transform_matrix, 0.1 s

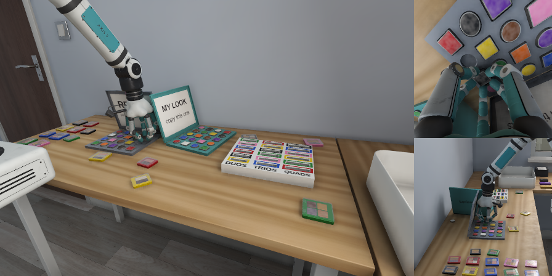R 534 -79 28, 7 -3 -100, 100 -5 7, 29, tips 0 -24 147, 21 -7 146, 13 17 146, -12 18 146, -21 -7 147. Base. Camera -115 -586 333, 86 33 -38, 34 -94 -4
matrix: 0.050 0.996 0.069 0.534 0.998 -0.048 -0.031 -0.079 -0.028 0.070 -0.997 0.028; gripper: 0.029; thumb: 0.000 -0.024 0.147; index: 0.021 -0.007 0.146; middle: 0.013 0.017 0.146; ring: -0.012 0.018 0.146; little: -0.021 -0.007 0.147
base: 0.000 0.000 0.000

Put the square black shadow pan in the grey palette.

matrix: 0.053 0.996 0.069 0.534 0.998 -0.051 -0.032 -0.079 -0.028 0.071 -0.997 0.027; gripper: 0.031; thumb: 0.000 -0.025 0.147; middle: 0.014 0.018 0.146; ring: -0.013 0.019 0.146; little: -0.021 -0.007 0.146
